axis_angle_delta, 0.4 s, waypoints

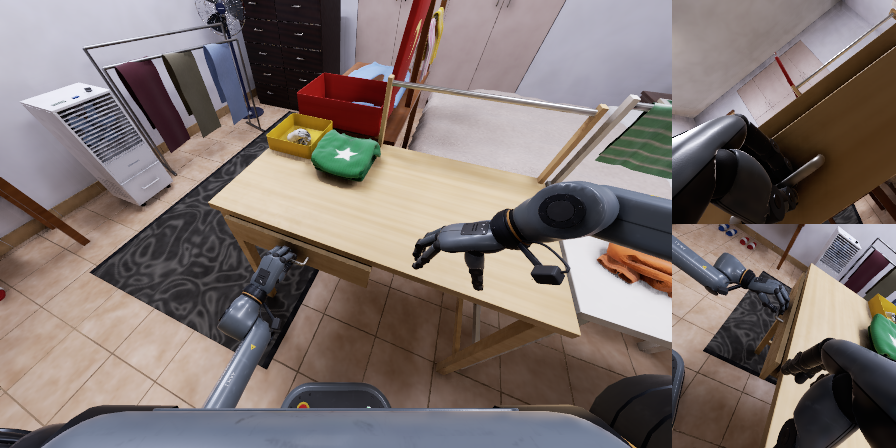R 355 -225 889, -12 -7 -99, 54 83 -13, 96, tips 17 -13 122, 29 104 124, 6 107 125, -18 107 121. L 502 137 696, 74 -36 -57, -53 23 -82, 0, tips 17 -39 122, 24 -52 122, 6 -54 122, -13 -54 121. Base. Head 0 50. Camera 128 1 1311, 64 0 -77, 0 -100 0

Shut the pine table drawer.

right position: -0.1 -0.1 0.1; rotation: 0.50 -0.87 0.03 0.1; thumb: 0.0 0.0 0.1; index: 0.1 0.2 0.0; middle: 0.0 0.0 0.0; ring: 0.0 0.0 0.0
left position: 0.1 -0.2 0.2; rotation: -0.11 -0.93 -0.36 0.4; thumb: 0.2 -0.8 -0.3; index: 0.0 0.0 0.1; middle: 0.0 -0.1 0.0; ring: 0.0 0.0 0.0
